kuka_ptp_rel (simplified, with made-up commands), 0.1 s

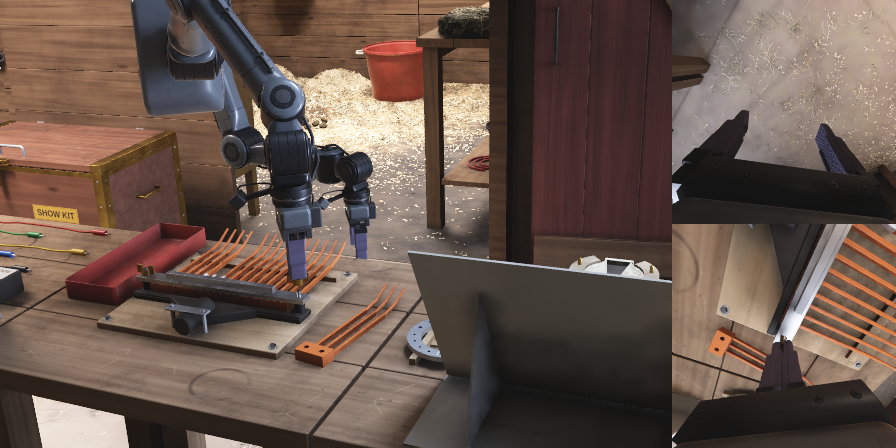R joints -4 124 -59 87 -28 37 87, 199 -763 950, 0 0 -100, -6 100 0, 3. L joints 10 -9 -41 81 -5 -94 47, 385 -72 699, 0 0 -100, 0 100 0, 94. Torso joints 396. Base. Camera 143 -2182 1561, 8 93 -35, 99 -11 -6

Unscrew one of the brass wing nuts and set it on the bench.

R: PTP_REL {A1 1.20, A2 -0.38, A3 -1.65, A4 -1.14, A5 -0.17, A6 0.68, A7 0.99}
R: GRIP(0.0)
L: PTP_REL {A1 -0.04, A2 -0.02, A3 -0.07, A4 0.00, A5 0.02, A6 0.02, A7 0.05}
